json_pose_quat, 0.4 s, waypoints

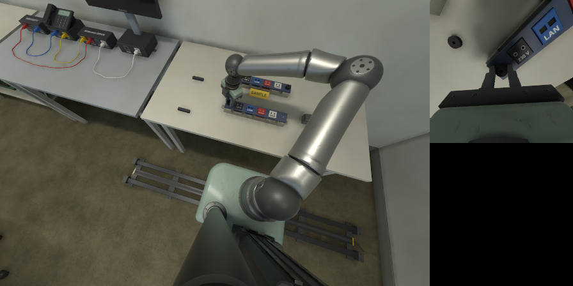R 469 231 57, 0 0 -100, -64 -77 0, 26. Base. Camera -14 166 688, 35 11 -93, 29 -96 0
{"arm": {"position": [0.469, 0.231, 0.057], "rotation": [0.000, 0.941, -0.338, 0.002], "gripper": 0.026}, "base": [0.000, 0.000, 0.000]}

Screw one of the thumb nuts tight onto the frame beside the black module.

{"arm": {"position": [0.469, 0.232, 0.057], "rotation": [-0.002, 0.683, -0.730, -0.002], "gripper": 0.000}}
